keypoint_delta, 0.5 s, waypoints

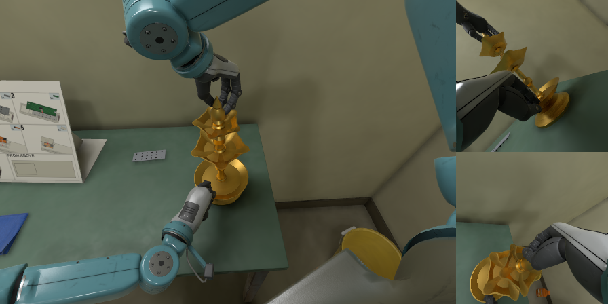R -18 280 366, 0 100 1, 72 -1 69, 0, tips 29 49 117, 21 53 122, 4 56 124. L -45 510 291, 22 74 64, -24 67 -70, 0, tips 16 -36 123, 21 -49 125, 5 -50 124. Base. Head -28 49. Camera 572, 0 75 66, 100 0 0

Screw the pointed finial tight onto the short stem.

R499500498469500471529500529t487467507i500523503m500522502 L500502501502499498502500498t506474488i498521489m500506496 B500500500
